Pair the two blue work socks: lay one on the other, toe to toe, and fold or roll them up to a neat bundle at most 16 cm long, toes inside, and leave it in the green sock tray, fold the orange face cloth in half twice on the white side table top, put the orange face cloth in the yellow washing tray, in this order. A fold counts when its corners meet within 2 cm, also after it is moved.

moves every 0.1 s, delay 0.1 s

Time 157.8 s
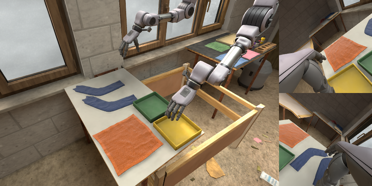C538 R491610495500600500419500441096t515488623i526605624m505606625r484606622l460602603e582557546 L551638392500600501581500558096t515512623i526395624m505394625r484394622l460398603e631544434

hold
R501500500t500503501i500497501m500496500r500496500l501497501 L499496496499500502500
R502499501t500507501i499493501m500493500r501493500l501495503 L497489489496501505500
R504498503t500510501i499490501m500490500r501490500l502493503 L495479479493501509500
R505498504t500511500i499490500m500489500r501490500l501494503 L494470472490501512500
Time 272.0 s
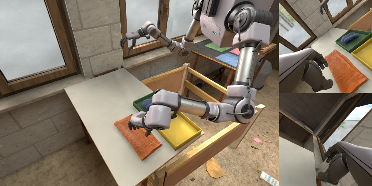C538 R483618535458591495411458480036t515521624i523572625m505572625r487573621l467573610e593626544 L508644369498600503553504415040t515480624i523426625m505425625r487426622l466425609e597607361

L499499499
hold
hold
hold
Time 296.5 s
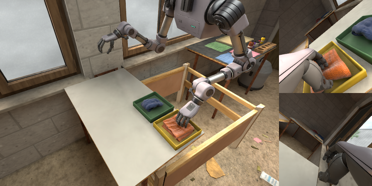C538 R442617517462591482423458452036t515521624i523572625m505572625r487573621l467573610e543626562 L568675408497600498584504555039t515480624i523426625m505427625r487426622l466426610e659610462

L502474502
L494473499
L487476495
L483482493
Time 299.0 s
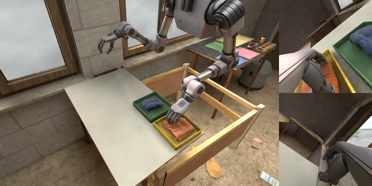C538 R442617517462591482423458452036t515521624i523572625m505572625r487573621l467573610e543626562 L555678413490599493581512557066t515494625i524413625m505413625r486412622l464413610e644616476

L497507498
L499506499
L500504500
hold
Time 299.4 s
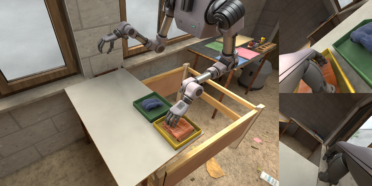C538 R442617517462591482423458452036t515521624i523572625m505572625r487573621l467573610e543626562 L554680413490599493581512557067t515495624i524413625m505413625r486412622l464413610e643617475

Lt500498500
Lm500499500
Lt500497500
L500503500500500500500
L500503500501500499500
L499503500501500499500
L499504500501500499500t501498500i500499500m500497500r500498500l500498499
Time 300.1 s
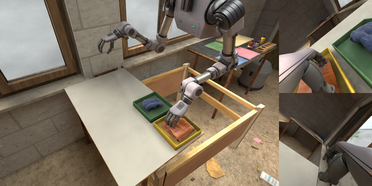C538 R442618517462591482423458452036t515521624i523572625m505572625r487573621l467573610e543626562 L554680413492600494581510557067t515495624i524413625m505413625r486412622l464413610e642617474

L499503499501499499500i500498500m500497501
L499503498500498500500t501499501m500497501
L499503498500497500500t501500501i500497500m500495501r500498500l499496499
L500503499500496500500i500498500m500497500r500499500l499497499
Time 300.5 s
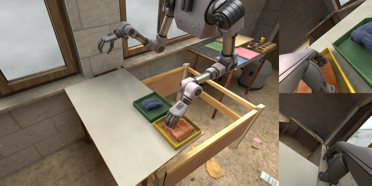C538 R442617517462591482423458452036t515521624i523572625m505572625r487573621l467573610e543626562 L554681412493600495581508559068t515495624i524412626m505412625r485411622l464414610e641618474

L500503499500496500500t501502500i500495500m500494500r500497500l499495498
L500503499500496500500r500498500
L500503498500496500500t501504500i501495500m500492500r500497500l499496499
L499503498500497500500t501504500i500496499l500499500
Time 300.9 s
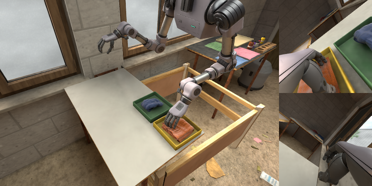C538 R442618517462591482423458452036t515521624i523572625m505572625r487573621l467573610e543626562 L554681411494600495577507564074t515497624i525407626m505408626r485408622l463409608e640618474

L500503499500498500500t501504500r500498500
Ll500499500
Lt501503500i500499500l500499500
Lm500497499r500499500
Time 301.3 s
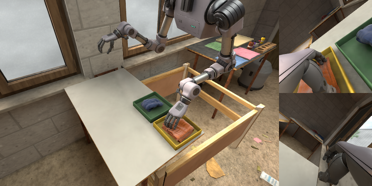C538 R442617517462591482423458452036t515521624i523572625m505572625r487573621l467573610e543626562 L553681411495600495575507565080t515499625i525404625m505405625r485407622l462408608e639618474

Li500501501
Lt500503500
Lt500502500m500498500l500499500
Lt500495500i500504500m500502500r500504500l500502501
Lt500487501i499508501m500505501r500505500l501504502
Lt501479500i499511501m500507501
Lt501483500r500503500l501503501
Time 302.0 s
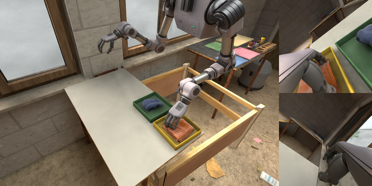C538 R442617517462591482423458452036t515521624i523572625m505572625r487573621l467573610e543626562 L554681411495600495575507565072t515495625i524410626m505407625r485410622l463410609e639618474

Lt501493500i500504500r500503500l501503500
Lt500499499i500504499m500505500r501506500l501506500
Lt500501499m500505500r501508500l501507500
L500500501m500505499l501505500
